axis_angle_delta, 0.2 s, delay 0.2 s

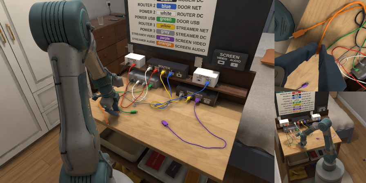R 440 156 32, 29 -1 -96, 95 13 28, 11. Base. Camera -169 -275 645, 74 37 -56, 41 -91 -5

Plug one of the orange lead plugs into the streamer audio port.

position: 0.2 -6.2 -0.8; rotation: -0.01 0.00 -1.00 16.3; gripper: 0.7
base: 0.0 0.0 0.0
